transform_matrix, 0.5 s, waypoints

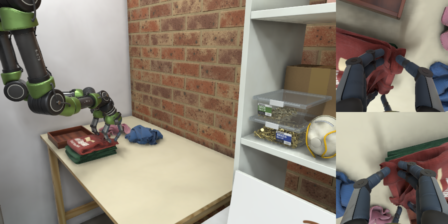R 489 -22 78, -8 -1 -100, -98 18 8, 16, tips 0 -12 145, 12 21 146, -12 19 147. L 489 138 77, -7 0 -100, 98 17 -7, 24, tips 0 17 145, 12 -25 146, -12 -24 147. Base. Camera -84 -1196 587, 61 75 -27, 77 -63 0
right matrix: -0.175 -0.981 -0.080 0.489 -0.984 0.176 -0.006 -0.022 0.020 0.078 -0.997 0.078; gripper: 0.016; thumb: 0.000 -0.012 0.145; index: 0.012 0.021 0.146; middle: -0.012 0.019 0.147
left matrix: -0.172 0.982 -0.074 0.489 0.985 0.173 0.003 0.138 0.016 -0.072 -0.997 0.077; gripper: 0.024; thumb: 0.000 0.017 0.145; index: 0.012 -0.025 0.146; middle: -0.012 -0.024 0.147
base: 0.000 0.000 0.000

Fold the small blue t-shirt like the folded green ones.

right matrix: -0.177 -0.984 -0.001 0.489 -0.984 0.177 -0.008 -0.023 0.008 -0.001 -1.000 0.124; gripper: 0.038; thumb: 0.000 -0.028 0.146; index: 0.012 0.027 0.146; middle: -0.012 0.027 0.147
left matrix: -0.173 0.985 0.005 0.488 0.985 0.173 0.004 0.139 0.004 0.006 -1.000 0.122; gripper: 0.037; thumb: 0.000 0.028 0.146; index: 0.012 -0.027 0.146; middle: -0.012 -0.027 0.147
